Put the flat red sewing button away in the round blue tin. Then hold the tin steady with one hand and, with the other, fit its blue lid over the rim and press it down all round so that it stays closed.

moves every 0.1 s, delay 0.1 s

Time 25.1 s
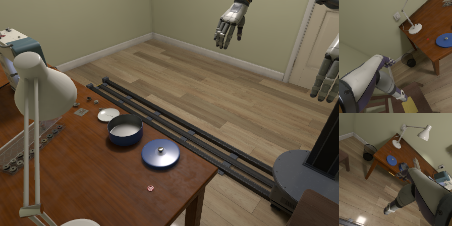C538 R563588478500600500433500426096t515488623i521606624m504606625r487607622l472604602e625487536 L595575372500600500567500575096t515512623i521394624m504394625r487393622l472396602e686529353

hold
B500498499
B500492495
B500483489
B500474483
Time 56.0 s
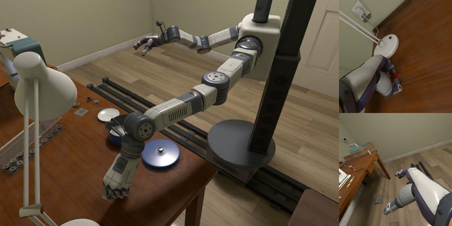C538 R457640579428557461452500588096t515488623i524605624m506606625r490540566l479539560e557650628 L462657355500600500553500585008t518470607i518438608m506455565r490459558l478458552e540610426

L498468525499503500500
L497480538500503500500
L496492546500503499500
L495498548500503499500
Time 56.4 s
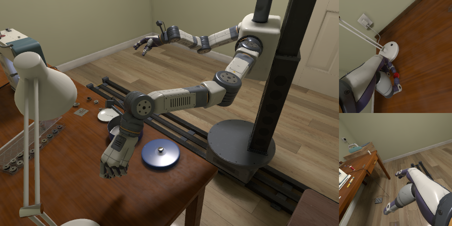C538 R458640579428557461452500588096t515488623i524605624m506606625r490540566l479539560e557650628 L461645364500600499557501582008t518470607i518438608m506455565r490459558l478458552e549609421

L495501549501503500500
L495501551501503500500
L496501550
L495501550501503499500
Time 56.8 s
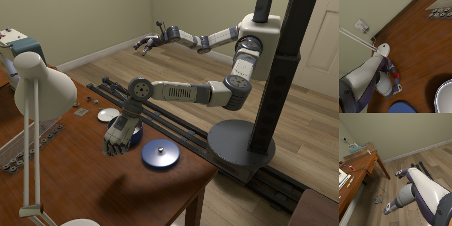C538 R458640579428557461452500588096t515488623i524605624m506606625r490540566l479539560e557650628 L459644384500600499560501580008t518470607i518438608m506455565r490459558l478458552e555611418

L495501549501503499500
L495501549501503500500
L496501549501503500500
L496501548
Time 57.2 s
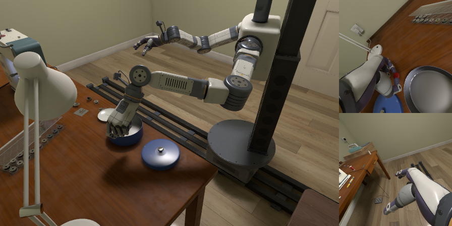C538 R458640579428557461452500588096t515488623i524605624m506606625r490540566l479539560e557650628 L458644404500600499563501578008t518470607i518438608m506455565r490459558l478458552e556611418

L496501544500502499500
L496503537500502499500
L497508526500502500500
L498511516
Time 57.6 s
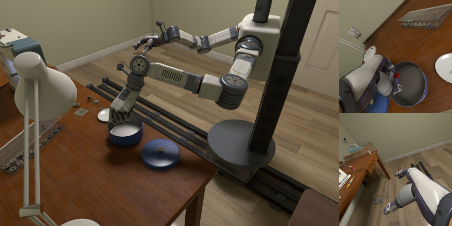C538 R458640579428557461452500588096t515488623i524605624m506606625r490540566l479539560e557650628 L456645422500600499565501576008t518470607i518438608m506455565r490459558l478458552e552610420

L499508507501501500500
hold
hold
hold
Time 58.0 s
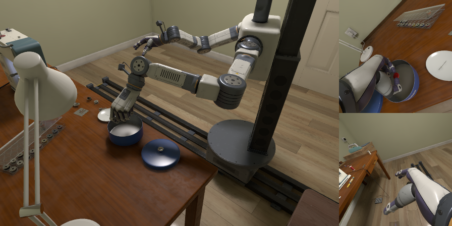C538 R458640579428557461452500588096t515488623i524605624m506606625r490540566l479539560e557650628 L456648427500600500566500575008t518470607i518438608m506455565r490459558l478458552e552610420

L500509501
L500519501
L500525501
L499523500
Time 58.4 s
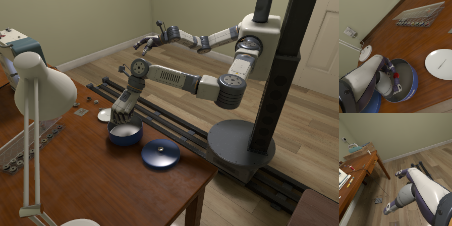C538 R458640579428557461452500588096t515488623i524605624m506606625r490540566l479539560e557650628 L456651427500600500566500575008t518470607i518438608m506455565r490459558l478458552e552611420

L499520500
L500517500
L500513500
L500509500
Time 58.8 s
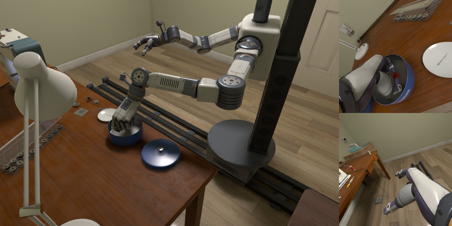C538 R458640579428557461452500588096t515488623i524605624m506606625r490540566l479539560e557650628 L456660427500600500566500575008t518470607i518438608m506455565r490459558l478458552e552611420

L500505500
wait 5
L500500501
hold
hold
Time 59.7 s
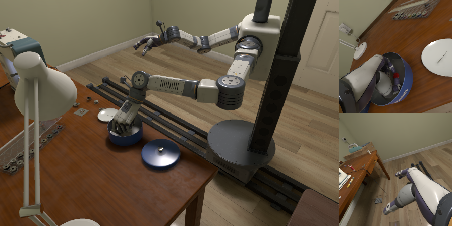C538 R458640579428557461452500588096t515488623i524605624m506606625r490540566l479539560e557650628 L456662427500600500566500575008t518470607i518438608m506455565r490459558l478458552e552611420

hold
Lt500498499i500503499
Lt501500500i500501500
Lt500502500i500498500
Lt500505500i500495500
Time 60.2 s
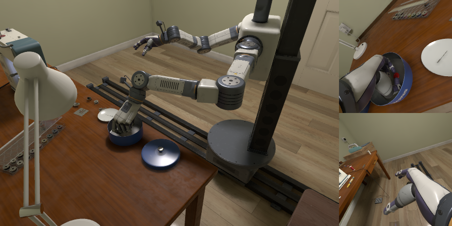C538 R458640579428557461452500588096t515488623i524605624m506606625r490540566l479539560e557650628 L456662427500600500566500575008t518470607i518438609m506455565r490459558l478458552e552611420

Lt499509501i499489500m500501502r500500502l500500502
Lt499506500i499492499m500501505r500502503l500502504
Lt499503499m500500506r500501506l500501503
Lm500500506l501502504
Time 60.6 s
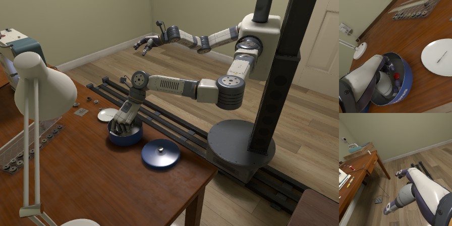C538 R458640579428557461452500588096t515488623i524605624m506606625r490540566l479539560e557650628 L456662427500600500566500575020t517478608i517430608m506456567r490459559l478459554e552611420

Lm500500505r500500504
Ll501501503
L501494500r500500502
L501484500m500500501l500500502
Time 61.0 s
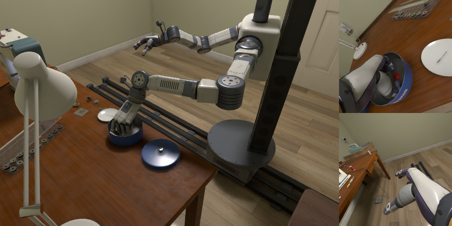C538 R458640579428557461452500588096t515488623i524605624m506606625r490540566l479539560e557650628 L456662427500600500566500575020t517478606i517429607m506456573r490460565l479461558e552611420

L500472500
L500462500
L500461500
L500466500
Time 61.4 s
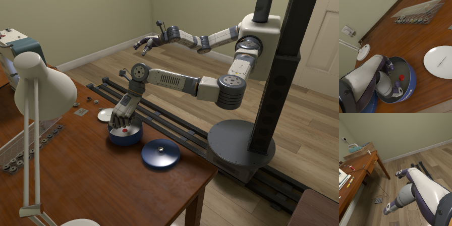C538 R458640579428557461452500588096t515488623i524605624m506606625r490540566l479539560e557650628 L456652427500600500566500575020t517478606i517429607m506457574r490460566l478461560e552611420

L500477500
L500490500
L500498500
hold
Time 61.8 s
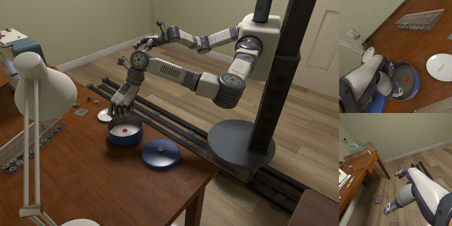C538 R458640579428557461452500588096t515488623i524605624m506606625r490540566l479539560e557650628 L456642427500600500566500575020t517478606i517429607m506457574r490460566l478461560e551610420

hold
B500500503
B500500511
B500500523
B500500535
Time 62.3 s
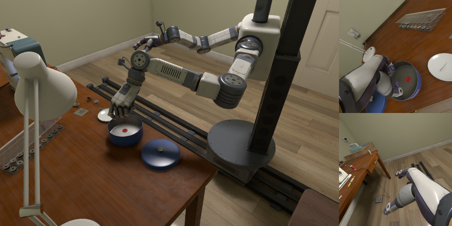C538 R457640577429557460451500587096t515488623i524605624m506606625r490540566l479539560e556650627 L457642425500600500565500576020t517478606i517429607m506457574r490460566l478461560e552610419

L500500499 B500500547
B500500556
B500500563
B500500570
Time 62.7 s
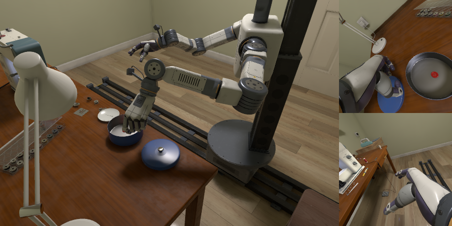C538 R454640555435557451440500580096t515488623i524605624m506606625r490540566l479539560e546650617 L474642404500600500555500584020t517478606i517429607m506457574r490460566l478461560e569610411

B500500574
B500500576
B500500576
B500500575
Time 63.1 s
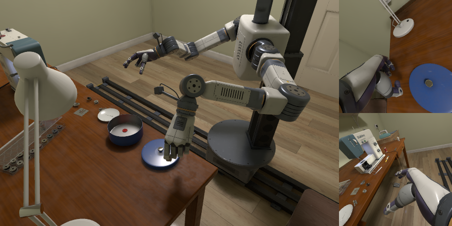C538 R456640517447557438424500565096t515488623i524605624m506606625r490540566l479539560e531650598 L509642374500600500535500594020t517478606i517429607m506457574r490460566l478461560e600610402

B500500570
B500500565
B500500558
B500500548
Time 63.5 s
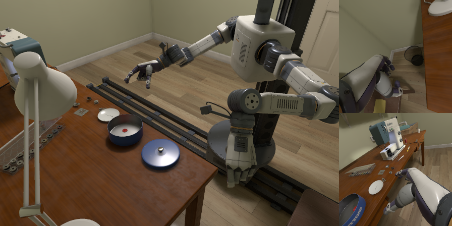C538 R465640481462557428412500547096t515488623i524605624m506606625r490540566l479539560e522650577 L548642354500600500514500599020t517478606i517429607m506456574r490460566l478461560e631610400

B500500537
B500500525
B500500514
hold
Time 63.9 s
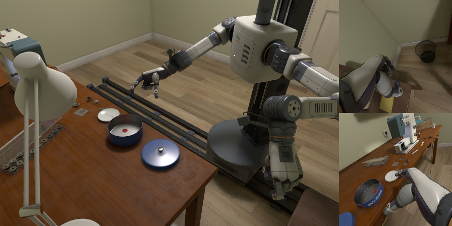C538 R474640463470557424407500536096t515488623i524605624m506606625r490540566l479539560e519650564 L571642346500600500502500600020t517478606i517429607m506456574r490460566l478461560e648610402

hold
hold
hold
hold
